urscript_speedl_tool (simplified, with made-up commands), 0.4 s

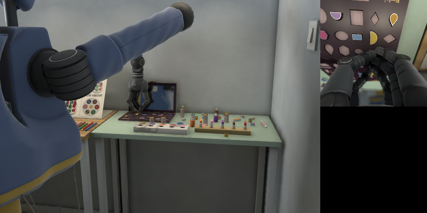R -126 425 1711, -1 100 0, -97 -1 24, 0, tips 0 -11 177, 15 14 179, -15 4 175. Base. Camera 459, 0 24 97, 100 1 0

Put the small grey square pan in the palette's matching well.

speedl(in_tool([0.000, 0.000, 0.000, 0.00, 0.00, 0.00]), a=5)
rq_move(237)
set_thumb([0.000, -0.018, 0.000])
set_index([0.000, 0.015, -0.002])
set_middle([0.000, 0.024, 0.002])
set_base([0.000, 0.000, 0.000])
